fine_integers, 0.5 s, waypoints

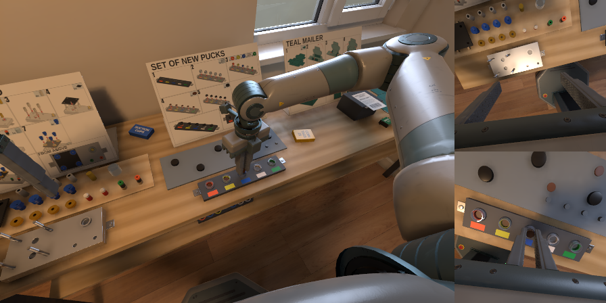R 466 -181 802, 0 0 -100, 29 -96 0, 17. L 388 296 1014, 0 0 -100, 0 -100 0, 128. Camera 129 -22 1319, 62 -19 -76, -29 -96 0
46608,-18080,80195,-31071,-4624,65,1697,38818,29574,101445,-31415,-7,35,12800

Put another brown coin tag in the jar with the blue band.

46601,-17931,79821,-31073,-4627,63,1205,38797,29569,101462,-31410,-8,19,12800
